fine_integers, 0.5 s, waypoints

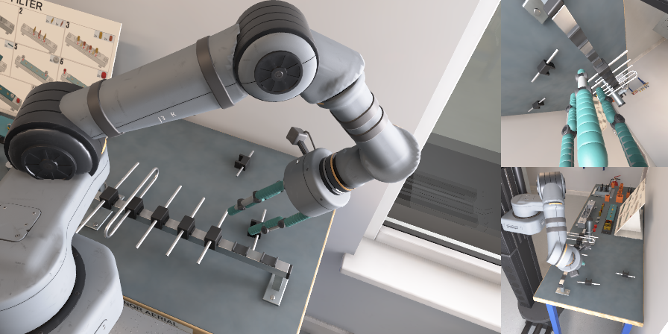R 399 -177 976, -2 62 -78, -100 -5 -2, 50. Base. Camera -102 -303 1586, 70 19 -69, 37 -92 11
39949,-17660,97582,-18838,17834,6421,4953,0,0,0

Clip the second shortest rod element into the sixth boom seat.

42403,-18199,95738,-12525,26356,5792,4956,0,45,2
